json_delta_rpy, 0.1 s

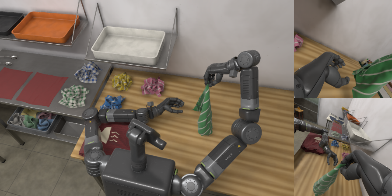R 503 -234 393, -16 17 -97, 33 94 11, 0, tips 14 46 121, 22 57 126, 4 51 124, -13 50 122, -28 52 110. L 517 -96 164, 7 -97 -21, -100 -7 0, 38, tips 15 -20 125, 21 -73 125, 4 -74 125, -13 -74 122, -28 -76 109. Base. Camera -302 -248 1293, 58 25 -78, 27 -96 -10

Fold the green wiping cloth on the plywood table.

{"left": {"position": {"x": 0.0, "y": -7.8, "z": 0.5}, "rotation": {"roll": 2.0, "pitch": 0.3, "yaw": -0.5}, "grip": 0.31, "ring": {"ring_x": 0.0, "ring_y": 1.0, "ring_z": 0.0}, "little": {"little_x": 0.0, "little_y": 1.0, "little_z": 0.0}}}
